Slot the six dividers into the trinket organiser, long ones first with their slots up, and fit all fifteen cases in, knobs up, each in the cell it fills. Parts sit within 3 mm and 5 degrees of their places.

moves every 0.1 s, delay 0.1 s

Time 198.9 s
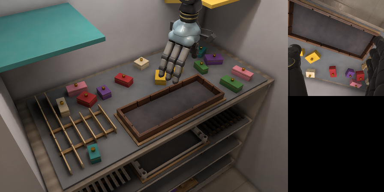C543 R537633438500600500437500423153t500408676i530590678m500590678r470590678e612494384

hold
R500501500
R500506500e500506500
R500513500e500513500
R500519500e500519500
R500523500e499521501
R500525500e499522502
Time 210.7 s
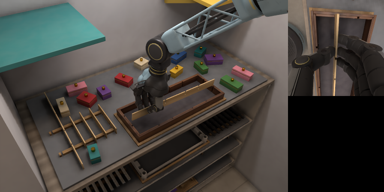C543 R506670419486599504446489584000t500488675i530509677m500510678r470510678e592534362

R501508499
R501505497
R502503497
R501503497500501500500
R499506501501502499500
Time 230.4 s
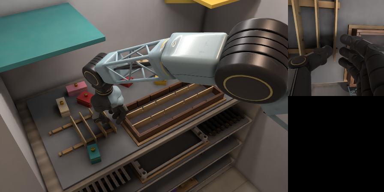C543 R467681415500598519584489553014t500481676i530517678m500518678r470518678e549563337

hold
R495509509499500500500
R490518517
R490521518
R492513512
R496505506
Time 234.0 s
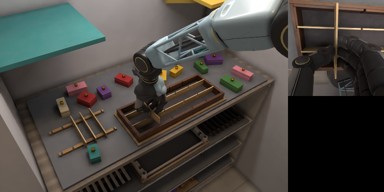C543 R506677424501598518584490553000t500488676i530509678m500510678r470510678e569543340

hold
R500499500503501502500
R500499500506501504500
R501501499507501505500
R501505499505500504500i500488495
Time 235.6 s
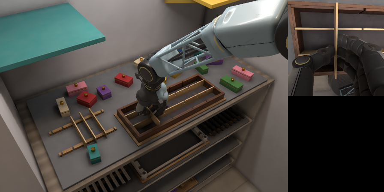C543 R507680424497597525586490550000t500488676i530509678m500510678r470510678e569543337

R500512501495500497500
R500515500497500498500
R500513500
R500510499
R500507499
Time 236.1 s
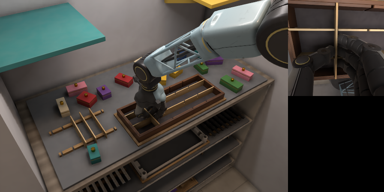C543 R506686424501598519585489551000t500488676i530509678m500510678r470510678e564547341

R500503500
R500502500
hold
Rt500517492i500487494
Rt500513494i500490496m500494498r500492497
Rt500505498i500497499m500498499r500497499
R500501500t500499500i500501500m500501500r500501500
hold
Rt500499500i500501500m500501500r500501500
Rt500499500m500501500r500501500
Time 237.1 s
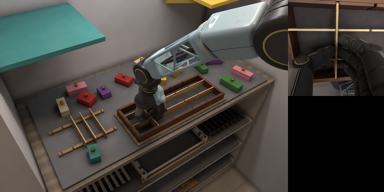C543 R506688424501598519585489551002t500486676i530511679m500511678r470512678e564548342

Rt500497500i500503500m500503500r500503500
Rt500493500i500508500m500506500r500506500
Rt500492500r500505500
Rt500493500i500504500m500503500
R500498500t500495500
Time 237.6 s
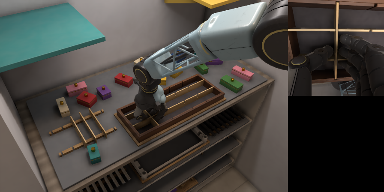C543 R506688424501598518585489551013t500481676i530518679m500517678r470517679e564548342

R500489500
R499479499t500498500
R492469497t500502500
R481467493499499500500t500503500
R467477488499499499500
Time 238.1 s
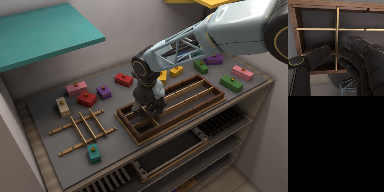C543 R504678423501598518585490551016t500478676i530518679m500517678r470518679e567545340

R457490484
R451499481499500499500
R451500481499499499500
R452500482
R451502481499499500500
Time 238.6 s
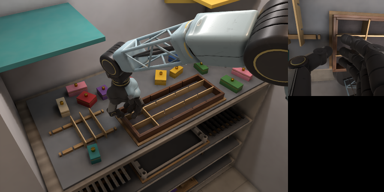C543 R480673414503599517584489553014t500480676i530518679m500517678r470518679e559552336

R453506482
R458511485499500500500
R472517489499500500500
R486519494499499500500
R496512499
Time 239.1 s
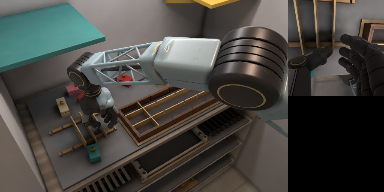C543 R460679406504599515584488553014t500480676i530518679m500517678r470518679e546566336

R499504501
hold
R501500500
hold
hold
R496509510
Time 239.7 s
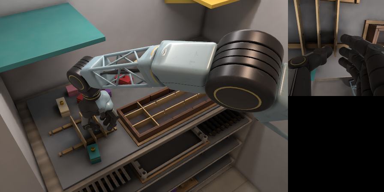C543 R459681406504599515583489554014t500480676i530518679m500517678r470518679e545568336

R492517519500501501500
R491519520
R493513513
R496506506
R498503502
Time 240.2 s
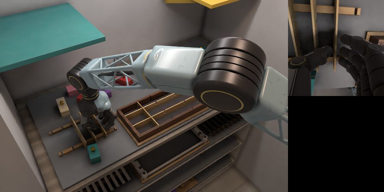C543 R456688413503599515584489553014t500480676i530518679m500517678r470518679e541574342

hold
hold
Rt500501500i500497499m500499500r500497499
R500501500t500505500i500494499m500496500r500494499
Ri500494500r500494500
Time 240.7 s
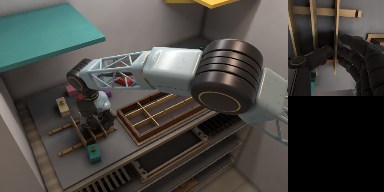C543 R455688414503599515584490553014t500480676i530517678m500517678r470517678e541575342

Rt500505500i500495500m500495500
Rt500505500i500495500m500495500r500495500
Rt500505500i500495500m500495500r500494500
Rt500499500m500495500r500494500
Rt500503498i500498499m500499499r500498499
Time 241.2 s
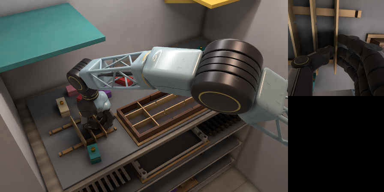C543 R455688414503599515584489553002t500486676i530510678m500511678r470511678e540575342

Rt500511495i500495497m500496498r500495497
R500500499500500500500t500518492i500492496m500494497r500493496
R504491494t500519491i500491496m500492496r500491496
R508482489500498500500m500491496
R512474487500490500500i500490496
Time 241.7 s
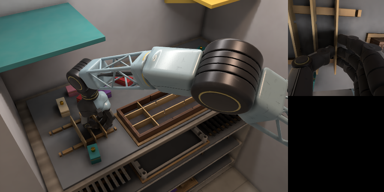C543 R456687413503599515584489553000t500488675i530509678m500510678r470510678e541574341

R516474489500481500500
R519476498500475500500
R522479507499473500500
R525485514499472500500
R527490517500471500500
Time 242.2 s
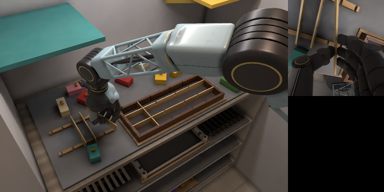C543 R464675410498599515561490579000t500488675i530509678m500510677r470510678e553558341

R528493516500471500500
R528495517500471499500
R528497518499471499500
R528498518499471500500
R527499518500472500500
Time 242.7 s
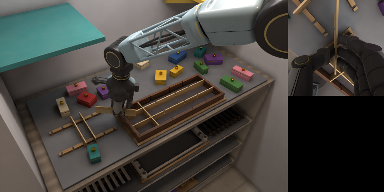C543 R479671419491599512511489599000t500488675i530509678m500510677r470510678e568547352

R527499518500472500500
R526500518499471500500
R528500519499471500500
R527499519499471500500
R527499519500471500500
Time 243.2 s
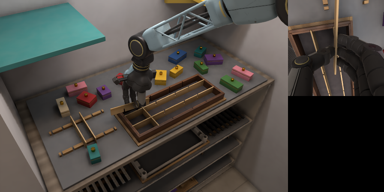C543 R494671428486599505459489590000t500488675i530509678m500510677r470510678e581541365

R527500519500471500500
R527500519499471500500
R526500519499471500500
R526500519499471500500
R526500517500471500500
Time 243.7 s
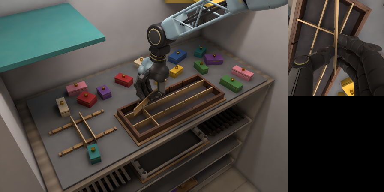C543 R508671438485599497418489556000t500488675i530509678m500510677r470510678e592540377

R527500518500471500500
R527500518500471500500
R526501518499472500500
R527501517499472500500
R527501517500471500500
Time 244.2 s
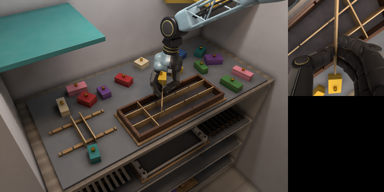C543 R522671447489599490401489506000t500488675i530509678m500510677r470510678e602541388

R527502516500471500500
R526504515500472499500
R522508512500475499500
R516511509500479500500
R509510505500488500500
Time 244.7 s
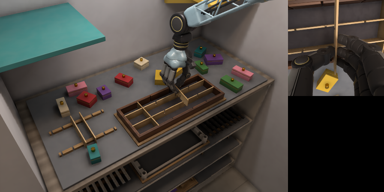C543 R536673455496599486411490456000t500488675i530509678m500510677r470510678e609543396

R502507501
R500504499
hold
hold
hold
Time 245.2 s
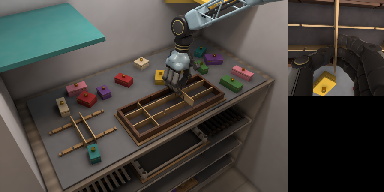C543 R539677457497599485416490446000t500488675i530509678m500510677r470510678e609545399

R501498499497501498500
R502498499494502497500
R501502500493501496500
R500506501494500497500
R499507502497500498500
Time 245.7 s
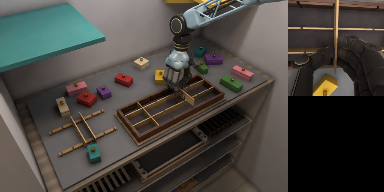C543 R539676456501598479415489449000t500488675i530509678m500510677r470510678e608548401

R499506502
hold
hold
R500500500
hold
